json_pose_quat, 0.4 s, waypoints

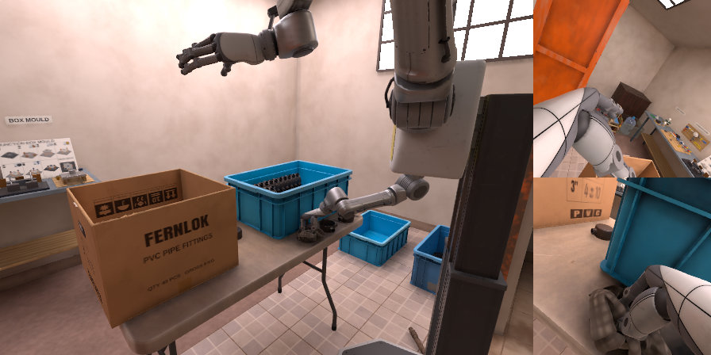R 459 -149 21, 4 26 -97, 99 -12 1, 0, tips 17 39 135, 26 53 135, 7 52 135, -11 47 60. L 535 378 707, 92 -14 -37, -19 -98 -9, 104, tips 9 10 133, 25 -112 135, 7 -113 135, -11 -113 131. Base. Camera 60 908 612, 48 -84 -26, -87 -50 -1
{"right": {"position": [0.459, -0.149, 0.021], "rotation": [0.083, -0.740, -0.659, -0.100], "gripper": 0.000, "thumb": [0.017, 0.039, 0.135], "index": [0.026, 0.053, 0.135], "middle": [0.007, 0.052, 0.135], "ring": [-0.011, 0.047, 0.060]}, "left": {"position": [0.535, 0.378, 0.707], "rotation": [0.017, 0.822, -0.101, 0.560], "gripper": 0.104, "thumb": [0.009, 0.010, 0.133], "index": [0.025, -0.112, 0.135], "middle": [0.007, -0.113, 0.135], "ring": [-0.011, -0.113, 0.131]}, "base": [0.000, 0.000, 0.000]}

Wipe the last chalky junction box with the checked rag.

{"right": {"position": [0.445, -0.163, 0.012], "rotation": [0.086, -0.741, -0.659, -0.098], "thumb": [0.022, 0.077, 0.116], "index": [0.020, 0.035, 0.126], "middle": [0.005, 0.035, 0.125]}, "left": {"position": [0.537, 0.380, 0.706]}, "base": [0.000, 0.000, 0.001]}
